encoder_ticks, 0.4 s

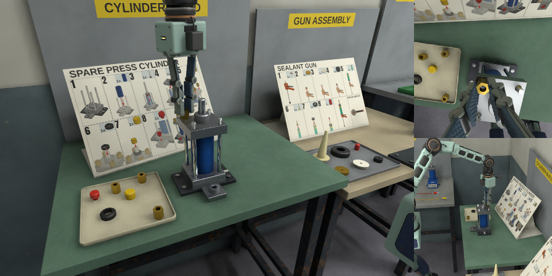R joints -53 45 -45 83 34 66 163, 543 241 202, 0 1 -100, 33 -94 -1, 18. Torso joints 388. Base. Camera -9 458 400, 80 -40 -44, -45 -89 -1
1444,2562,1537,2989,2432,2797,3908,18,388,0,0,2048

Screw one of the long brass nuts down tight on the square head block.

1444,2562,1537,2988,2432,2797,3908,33,388,0,0,2048
